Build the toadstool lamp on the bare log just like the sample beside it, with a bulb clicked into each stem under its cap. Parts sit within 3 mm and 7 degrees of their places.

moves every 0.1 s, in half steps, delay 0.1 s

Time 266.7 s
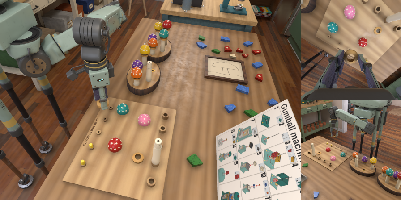C546 R470622374499600500534500406039e464586460

R551502603501520498500e433500585
R554502603501520498500e432498574
R552502599501518498500e439504563
R553502602500518500500e435494555
R551502601503520500500e443498546
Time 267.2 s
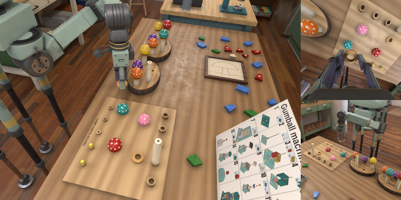C546 R482623398500600499519499402039e450586477

R551502601503520497500e440490541
R551502601502520491500e444502539
R551500601502518488500e448512537
R551502603500520487500e443504533
R550504602500520487500e447504529
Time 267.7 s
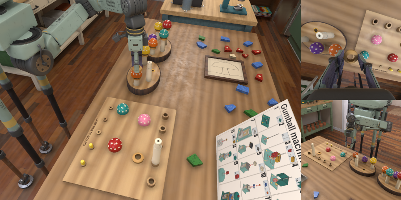C546 R495623424505600500502499400039e435587488

R548506601500520487500e456518528
R543514586500516487500e468534525
R534520565500510487500
R522522542501506490500
R509520518
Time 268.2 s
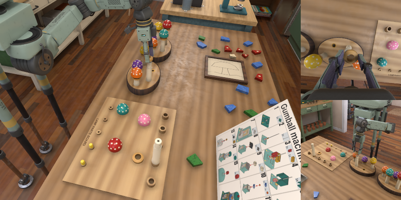C546 R506626446515599498488500401039e425592495

R503514503
hold
R498502499
hold
R500500500
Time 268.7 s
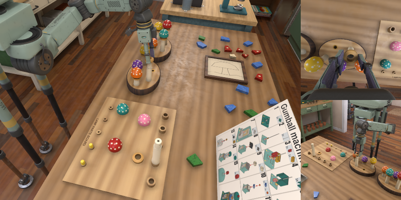C546 R506629447516599498487500401039e424594496

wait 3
R500502500
R500504500501500498500
R500508500
R500508500
R502506501
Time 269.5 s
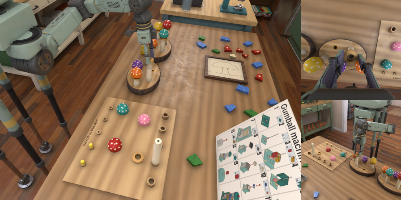C546 R506630447517599498487501401039e424595496

R506504500
R507502498500500503500
R504504498501500508500
R503504500501500514500
R502506501501500517500
